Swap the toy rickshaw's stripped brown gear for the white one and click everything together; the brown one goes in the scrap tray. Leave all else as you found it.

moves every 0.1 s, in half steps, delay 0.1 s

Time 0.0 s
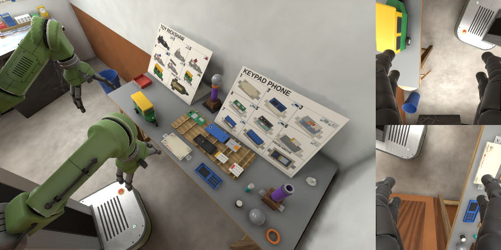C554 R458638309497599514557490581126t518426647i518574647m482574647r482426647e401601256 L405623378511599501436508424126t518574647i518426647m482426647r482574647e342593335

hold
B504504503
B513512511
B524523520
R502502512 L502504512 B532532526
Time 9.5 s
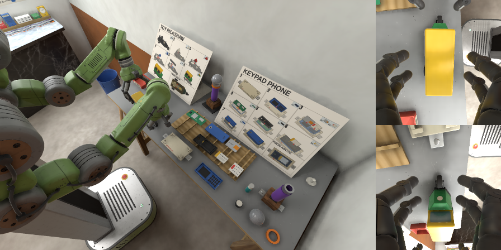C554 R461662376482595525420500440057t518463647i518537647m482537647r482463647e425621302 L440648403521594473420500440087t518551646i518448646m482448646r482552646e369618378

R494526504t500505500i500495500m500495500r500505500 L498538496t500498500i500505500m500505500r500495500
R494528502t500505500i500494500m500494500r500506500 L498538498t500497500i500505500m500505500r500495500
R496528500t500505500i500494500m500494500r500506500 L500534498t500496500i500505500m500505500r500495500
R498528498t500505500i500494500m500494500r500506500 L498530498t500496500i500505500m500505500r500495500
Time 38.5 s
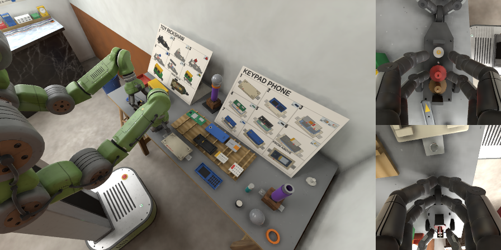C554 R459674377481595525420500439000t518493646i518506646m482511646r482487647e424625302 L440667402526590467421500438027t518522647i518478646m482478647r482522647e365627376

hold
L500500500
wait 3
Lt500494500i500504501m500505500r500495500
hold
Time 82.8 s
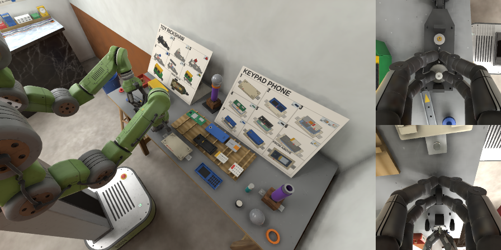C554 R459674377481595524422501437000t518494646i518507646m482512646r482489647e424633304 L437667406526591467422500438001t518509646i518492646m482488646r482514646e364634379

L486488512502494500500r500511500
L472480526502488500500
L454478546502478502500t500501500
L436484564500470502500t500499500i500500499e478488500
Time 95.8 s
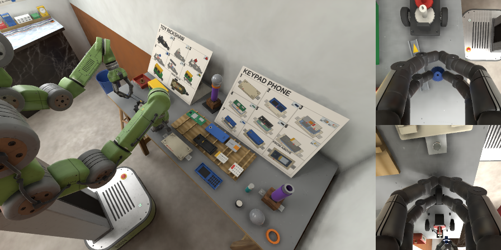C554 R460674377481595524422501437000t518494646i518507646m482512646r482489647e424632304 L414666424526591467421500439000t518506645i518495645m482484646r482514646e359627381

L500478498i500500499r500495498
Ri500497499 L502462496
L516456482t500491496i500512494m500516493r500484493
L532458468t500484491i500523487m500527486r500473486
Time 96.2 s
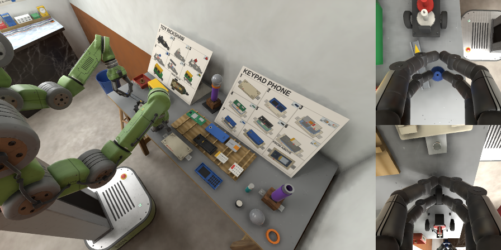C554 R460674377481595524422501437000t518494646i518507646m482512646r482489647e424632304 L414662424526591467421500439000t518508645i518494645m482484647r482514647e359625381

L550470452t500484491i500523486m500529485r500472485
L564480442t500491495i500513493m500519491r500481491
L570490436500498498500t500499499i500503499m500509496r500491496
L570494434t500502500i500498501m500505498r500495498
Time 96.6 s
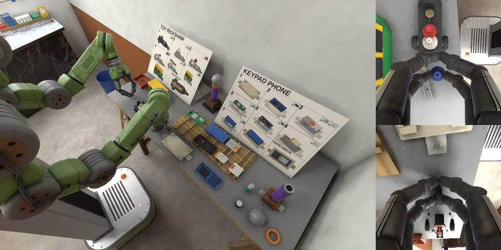C554 R459674377481595524422501437000t518494646i518507646m482512646r482489647e424632304 L424656415525591467421500439000t518506645i518496644m482484647r482514647e361623380

L566498436t500502500
L564498440
L550502452t500496498i500505498m500510496r500490496
L534506466500498500500t500487494i500517491m500522490r500479490
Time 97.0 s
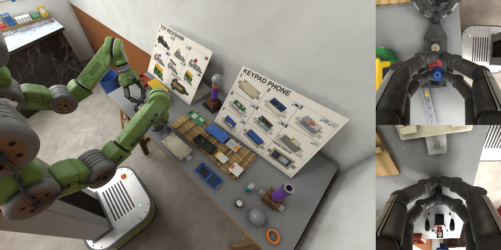C554 R460674377481595524422501437000t518494646i518507646m482512646r482489647e424632304 L438655402526591467421500438000t518509645i518494645m482484647r482514646e366630379

L516508484t500481489i500526483m500532482r500469482
L506506494t500488494i500517490m500524488r500476488
L500504500t500496498i500507497m500515494r500486494
Ri500496498 Lt500503501i500497501m500505498r500495498
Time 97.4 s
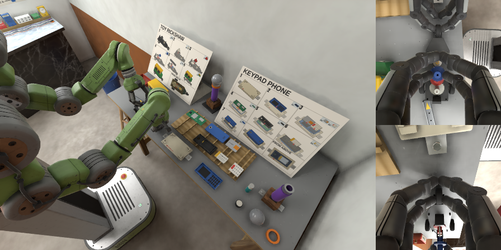C554 R460674377481595524422501437000t518494646i518507646m482512646r482489647e423632304 L443657397526591468422500438000t518506644i518496644m482484647r482514646e368632379

Li500497501
hold
Ri500496499 Lt500496499i500505498m500510496r500490496
Lt500488494i500517491m500522490r500479490
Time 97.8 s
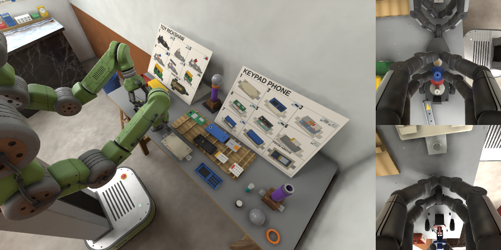C554 R460674377481595524422501437000t518494646i518507646m482512646r482489647e423632304 L443657397526591468422500438000t518509645i518493645m482484647r482514646e368633379

Lt500481489i500526483m500532482r500469482
Lt500486492i500520488m500528486r500473486
Lt500493497i500510495m500518492r500482492
Lt500501500i500500501m500508497r500492497
Lt500503501i500497502m500505498r500495498
Li500497501
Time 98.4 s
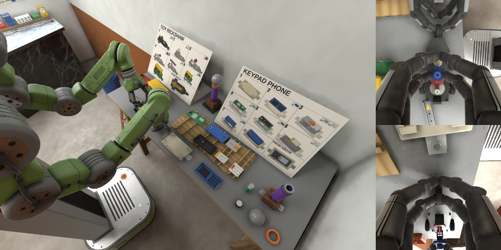C554 R460674377481595524422501437000t518494646i518507646m482512646r482489647e423632304 L443657397526591468422500438000t518508644i518495644m482484647r482514646e368633379

hold
Lt500491496i500512494m500517493r500483493
Lt500483491i500523486m500528485r500472485
Lt500483491i500524486m500530484r500470484
Lt500491496i500513493m500521490r500479490
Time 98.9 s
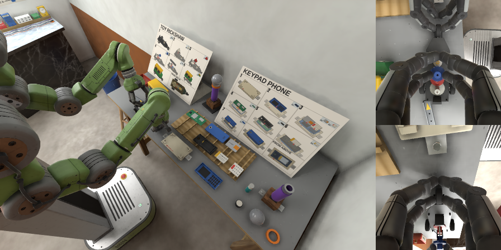C554 R460674377481595524422501437000t518494646i518507646m482512646r482489647e423632304 L443657397526591468422500438000t518506643i518496643m482484647r482514646e368633379

Lt500499500i500503499m500512496r500489496
Lt500504501i500497501m500505498r500495498
L498502498i500497501
L498506498498500498500
L498508498t500491497i500511495m500517493r500483493
L498508500t500483492i500523487m500528486r500472486
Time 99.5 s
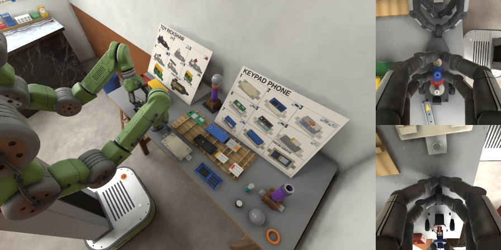C554 R460674377481595524422501437000t518494646i518507646m482512646r482489647e423632304 L443658397527591467422500438001t518510645i518493645m482484646r482514646e368633379

L498508500t500482490i500525484m500532482r500469482
L498508500t500490495i500515492m500523489r500477489
Ri500497498 L498506498t500497499i500505498m500514495r500487495
Lt500503501i500496502m500505498r500496498
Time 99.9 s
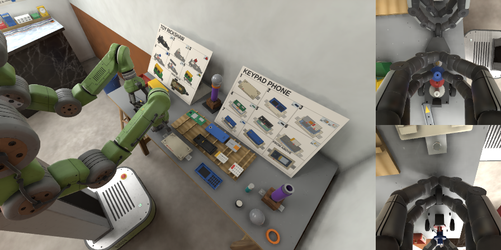C554 R460674377481595524422501437000t518494646i518507646m482512646r482489647e423632304 L443660397527590467422500438000t518506644i518496643m482484646r482514646e368634379

L500500498t500503500
Lt500502500
Lt500496498i500506497m500511496r500489496
Lt500487494i500518490m500523489r500477489
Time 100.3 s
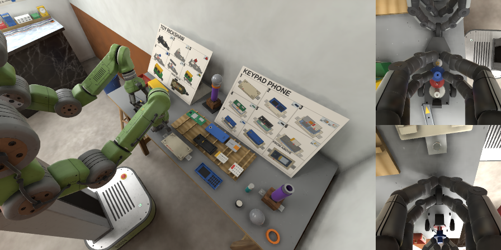C554 R460674377481595524422501437000t518494646i518507646m482512646r482489647e423632304 L443660397527590467422500438001t518509644i518492645m482484646r482514646e368634379

Lt500481491i500527484m500532483r500468483
Lt500487494i500519489m500527487r500474487
Lt500494498i500510496m500517493r500483493
Ri500496499 Lt500502500i500500501m500507497r500493497
Lt500503501i500497501m500505498r500495498
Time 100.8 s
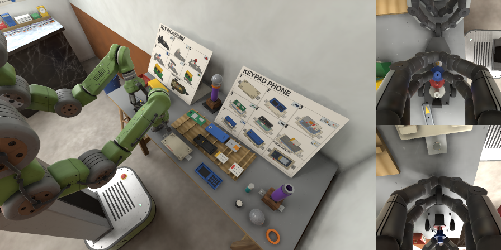C554 R460674377481595524422501437000t518494646i518507646m482512646r482489647e423632304 L443660397527590467422500438000t518506644i518495644m482484646r482514646e368634379

hold
Li500499500m500506498r500494498
Lt500491495i500513493m500518492r500482492
Lt500482491i500524486m500529485r500471485
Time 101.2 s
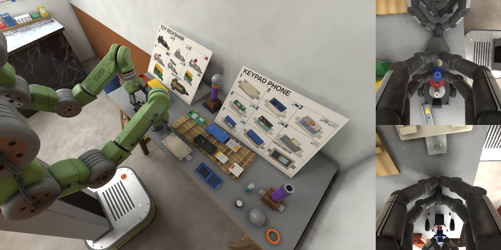C554 R460674377481595524422501437000t518494646i518507646m482512646r482489647e423632304 L443660397527590467422500438000t518509645i518493645m482484646r482514646e368634379

Lt500482490i500525484m500532482r500469482
Lt500490495i500515492m500523489r500477489
L498504500t500498499i500505498m500514495r500487495
L498512498t500504502i500497502m500505499r500495499
L498520498t500503501i500496502
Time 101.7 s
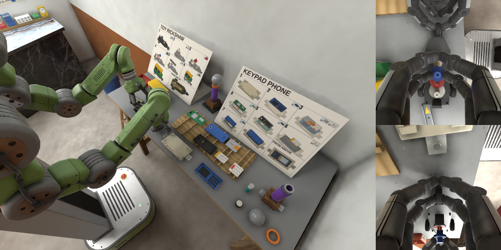C554 R460674377481595524422501437000t518494646i518507646m482512646r482489647e423632304 L443660397527590467422500438000t518507644i518496643m482484646r482514646e367635379

L500524500i500497501m500505498r500496498
L500522500t500493497i500509496m500515494r500486494
L498516498t500484492i500522488m500527487r500475487
L498510498t500482490i500526484m500532482r500469482
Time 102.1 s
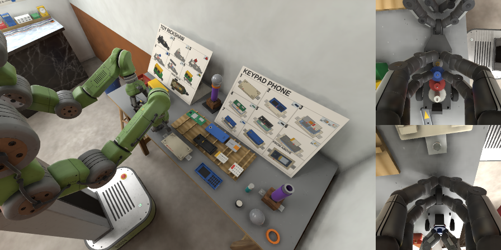C554 R460674377481595524422501437000t518494646i518507646m482512646r482489647e423632304 L443665397527590467422500438000t518508644i518494644m482484647r482514647e367637378

Lt500489494i500517490m500525488r500476488
Lt500496498i500507497m500516494r500485494
Lt500503501i500497501m500505498r500495498
Lt500503501i500496501r500496498
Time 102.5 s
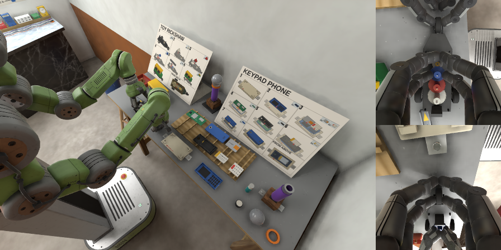C554 R460674377481595525422501437000t518494646i518507646m482512646r482489647e423632304 L443666397527590467422500438000t518507644i518496644m482484647r482514647e366637378

Li500497501
Lt500497499i500504498m500510496r500491496
Lt500488494i500517491m500522490r500479490
Lt500481490i500527484m500532483r500469483
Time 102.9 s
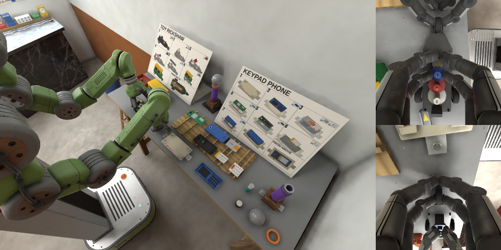C554 R460674377481595525422501437000t518494646i518507646m482512646r482489647e423632304 L443667397527590467422500438000t518509644i518493645m482484646r482514646e366637378

Lt500487494i500518490m500526488r500475488
Lt500494497i500508496m500517493r500484493
Lt500502501i500498501m500506498r500494498
Lt500503501i500497502m500505499r500495499
Lm500505498
hold
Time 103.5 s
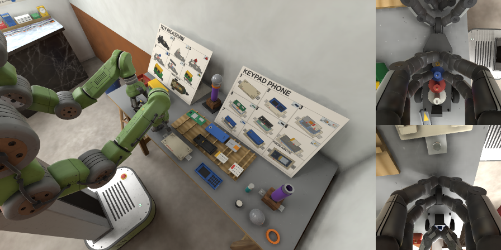C554 R460674377481595525422501437000t518494646i518507646m482512646r482489647e423632304 L443666397527590467422500438000t518509645i518494644m482484647r482514646e366637378

Lt500491496i500512494m500517493r500483493
Lt500483491i500523486m500528486r500472485
Lt500482490i500525484m500532483r500469482
Lt500490495i500515491m500523489r500477489
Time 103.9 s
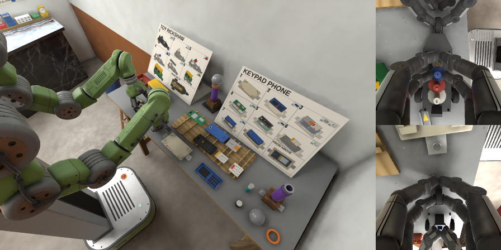C554 R460674377481595525422501437000t518494646i518507646m482512646r482489647e423632304 L443666397527590467422500438000t518506643i518496644m482484647r482514647e366637378

Lt500497499i500505498m500514495r500487495
Lt500503501i500497501m500505498r500496498
Lt500503501i500497501
hold
Lt500497499i500505498m500510496r500490496
Lt500488494i500517491m500522490r500479490
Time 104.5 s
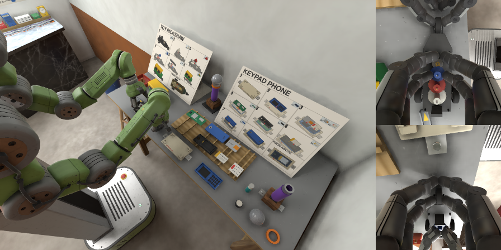C554 R460674377481595525422501437000t518494646i518507646m482512646r482489647e423632304 L443667397527590467422500438000t518509645i518493645m482484646r482514646e366637378

Lt500481490i500526484m500532483r500469483
Lt500485492i500521487m500529485r500472485
Lt500492497i500511495m500519492r500481492
Lt500497498i500505497m500514494r500486494
Lt500505500i500496500m500507497r500494497
L500498500t500520502i500479503m500493500r500509500
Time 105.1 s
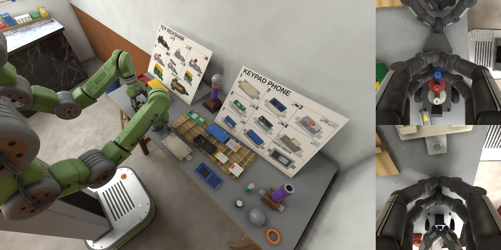C554 R460674377481595524422501437000t518494646i518507646m482512646r482489647e423632304 L443667397527590467422500438000t518507644i518495643m482484646r482514646e366637378

Lt500529502i500468504m500483500r500519500
L498496502502500500500m500481501r500520501
L490486512504500502500m500487500r500513500
L480476528508500506500t500503500i500495499m500495500r500505500
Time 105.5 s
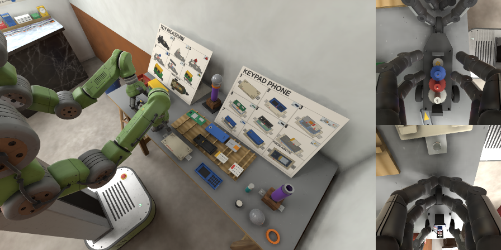C554 R460674377481595524422501437000t518494646i518507646m482512646r482489647e423632304 L443666398527591467422501438053t518535646i518466647m482469647r482531647e366637378

L466476556516502514500t500500501
L456484580524502518500t500499500i500501499
L448494592526500522500i500501500
L446504592528500522500t500499500
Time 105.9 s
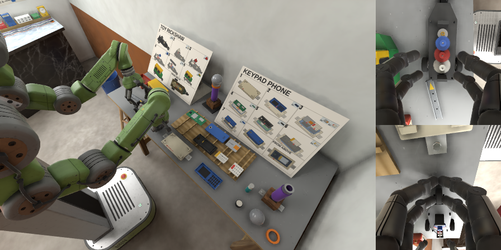C554 R460674377481595525422501437000t518494646i518507646m482512646r482489647e423632304 L435662411518596479421501438056t518536646i518464646m482466647r482534646e367632380

L446514590528502522500t500499500
L450526584526502520500i500501500
L464534562520502516500t500499500
L480538534512500510500i500501500
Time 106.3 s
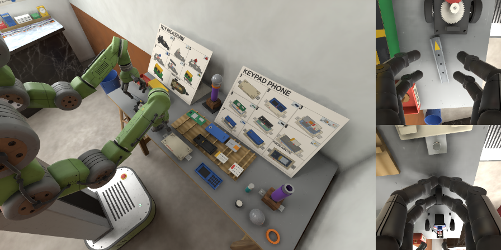C554 R460674377481595525422501437000t518494646i518507646m482512646r482489647e424632304 L424666430504600496421500439054t518535646i518465646m482466647r482534646e368628383

L492526514506500504500
hold
hold
L498498498
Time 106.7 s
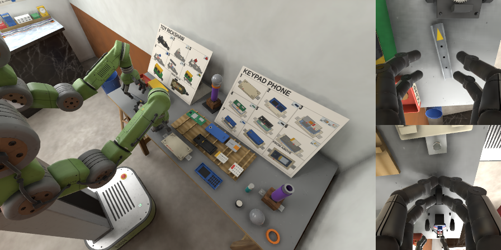C554 R460674377481595524422501437000t518494646i518507646m482512646r482489647e423632304 L423671433501600500421500439053t518534646i518466647m482466647r482534646e368631384

L498498498
L498490496500494500500
L500484494500488500500
Re500502500 L500486490500484500500e498488496
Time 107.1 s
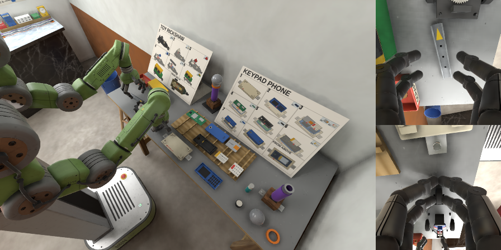C554 R460674377481595524422501437000t518494646i518507646m482512646r482489647e423632304 L423669433501600500422500437053t518534646i518466647m482466647r482534646e368630383

L498492490500480500500e498492494
L498498490500478500500e500500494
L500504488500480500500e498506496
L500510490500482500500
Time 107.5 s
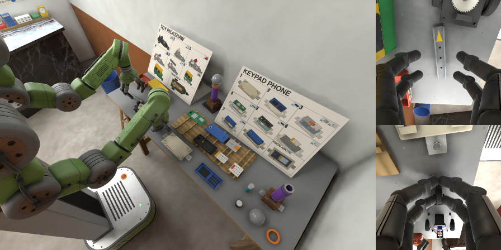C554 R459674377481595525422501437000t518494646i518507646m482512646r482489647e424632304 L423668431501600500432500427053t518534646i518466647m482466647r482534646e367629382

L500512492500486500500
L498508496
L498504498
hold
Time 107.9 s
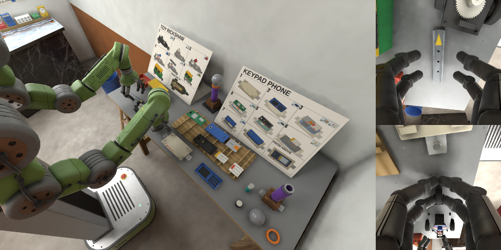C554 R459674377481595525422501437000t518494646i518507646m482512646r482489647e424632304 L423670430501600500438500421053t518534646i518466647m482466647r482534646e367631382

hold
L500504498502498500500t500498500i500503500m500503500r500497500
L500512498t500496500i500505500m500505500r500495500
L500520500500500500500t500496500i500505500m500505500
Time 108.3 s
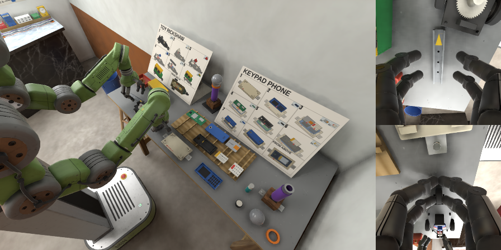C554 R459674377481595525422501437000t518494646i518507646m482512646r482489647e424632304 L423671430501600501439501421051t518533646i518467647m482467647r482532647e367631381

L500524500t500496500i500505500m500505500r500495500
Ri500497498 L500522498t500496500i500505500m500505500r500495500
L498516498t500496500i500505500m500505500r500495500
L498508498t500496500i500505500m500505500r500495500
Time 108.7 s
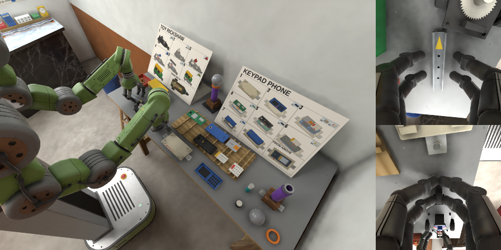C554 R460674377481595524422501437000t518494646i518507646m482512646r482489647e424632304 L423676430500600500439500421039t518528646i518473647m482474647r482526647e366634381

L498502500t500496500i500505500m500505500r500495500
Lt500496500i500505500m500505500r500495500
Lt500496500i500505500m500505500r500495500
Lt500496500i500505500m500505500r500495500
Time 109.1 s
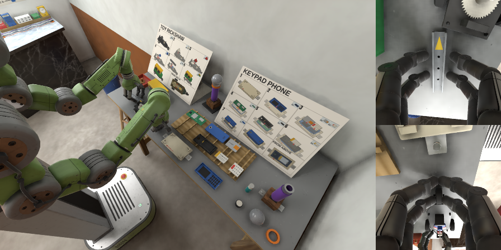C554 R459674377481595525422501437000t518494646i518507646m482512646r482489647e424632304 L423677430500600500439500421028t518523646i518479647m482479647r482521646e366634381

Lt500496500i500505500m500505500r500495500
Lt500496500i500505500m500505500r500495500
L500498498t500496500i500505500m500501500r500499500
L500490498t500496501i500505500
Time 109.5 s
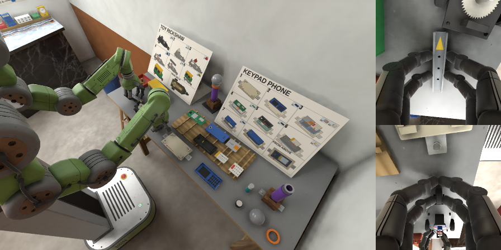C554 R459674377481595525422501437000t518494646i518507646m482512646r482489647e424632304 L423677430500600500439501421018t518518646i518484647m482483647r482517647e366634381

L498480498t500495498i500509496m500511496r500489496
Ri500496499 L498472498t500482492i500527486m500529486r500471486
L498470498t500472484i500540473m500542474r500458474
L500480500t500469482i500542471m500544470r500456470
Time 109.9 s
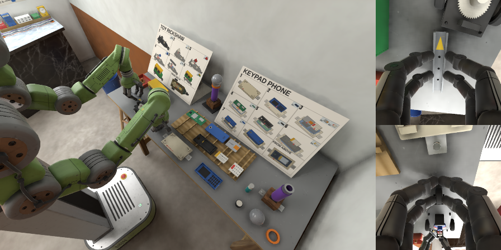C554 R459674377481595524422501437000t518494646i518507646m482512646r482489647e424632304 L423673430501600500439501421014t518516646i518486646m482486646r482516646e366633381

L500492500m500543470
hold
Lt500471483
L498496498i500542471
L500478498
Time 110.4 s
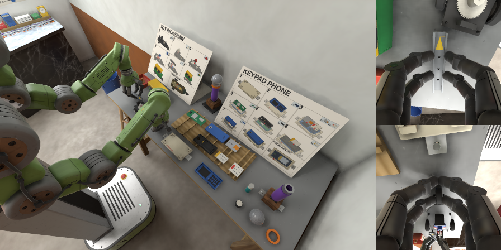C554 R459674377481595524422501437000t518494646i518507646m482512646r482489647e424632304 L423671430500600500439501421013t519515646i518486646m482486646r482515646e367631382

L502458494
L512450476500506500500
L524456456500510500500
L538470436500514500500
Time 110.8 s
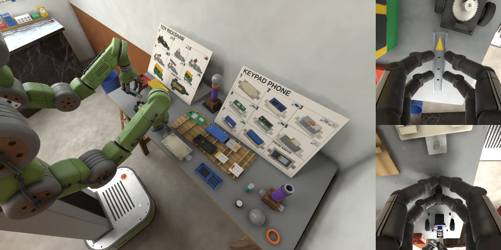C554 R459674377481595524422501437000t518494646i518507646m482512646r482489647e424632304 L424664428501600500437501422013t519515645i518486646m482486646r482515646e368628381

L548482422500518500500
L550492416500520500500
L548498418498520500500
L538502436498516500500
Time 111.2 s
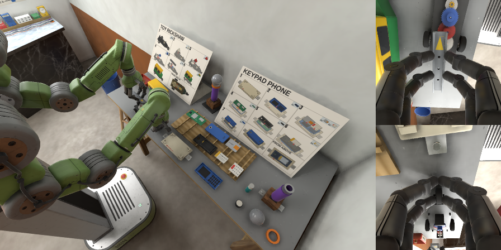C554 R459674377481595524422501437000t518494646i518507646m482512646r482489647e424632304 L433660413500600501428501430013t519515645i518486646m482486646r482515646e370625378

L526506456498510500500
L512508476
L502508492
L498504500500500498500
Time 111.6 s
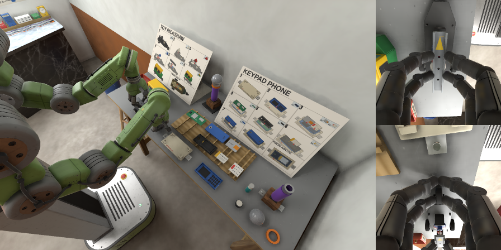C554 R460674377481595525422501437000t518494646i518507646m482512646r482489647e424632304 L439661403500600500423500436013t519515645i518486646m482486646r482515646e372626376

hold
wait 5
L498500500
hold
hold
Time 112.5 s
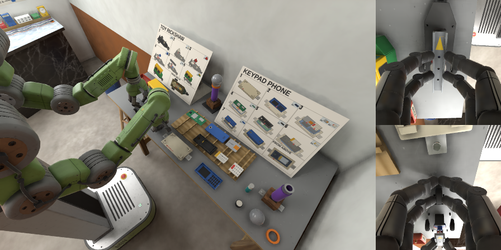C554 R459674377481595525422501437000t518494646i518507646m482512646r482489647e424632304 L439662403501600500423501436013t519515645i518486646m482486646r482515646e372627376

hold
L498504498
L500508498
L500510498
L500510498e498504498
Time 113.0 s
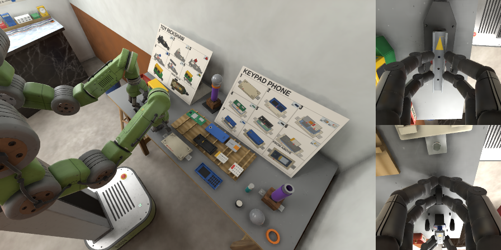C554 R459674377481595525422501437000t518494646i518507646m482512646r482489647e424632304 L439663403501600500423501436013t519515645i518486646m482486646r482515646e372628376

L498510498e496500498
L498508498e496500498
L498506500500502498500e498500498
L498506500e498500498
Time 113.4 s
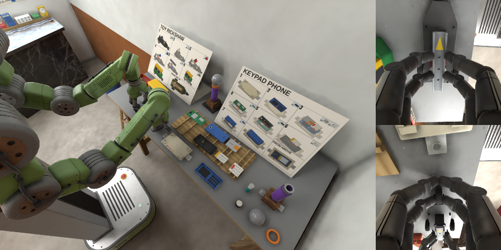C554 R459674377481595525422501437000t518494646i518507646m482512646r482489647e423632304 L439665403501600500423501436013t519515645i518486646m482486646r482515646e371628376

Le500500498
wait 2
L498508498
L498514498
L498522498
